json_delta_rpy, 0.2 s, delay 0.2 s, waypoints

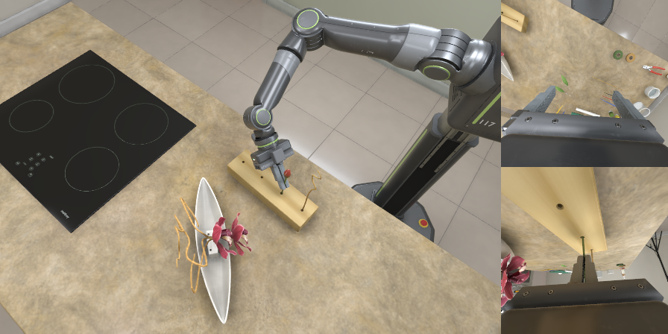R 392 -517 98, 46 59 -67, -79 61 0, 3. L 622 -47 481, 0 0 -100, 0 100 0, 110. Camera 895 -477 979, -50 -14 -85, -34 94 4

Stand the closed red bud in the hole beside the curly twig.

{"right": {"position": {"x": 0.1, "y": 0.0, "z": -10.0}, "rotation": {"roll": 0.2, "pitch": 0.2, "yaw": -0.7}, "grip": 0.04}, "left": {"position": {"x": 0.1, "y": -0.3, "z": -0.2}, "rotation": {"roll": -0.1, "pitch": -0.1, "yaw": 0.0}}}
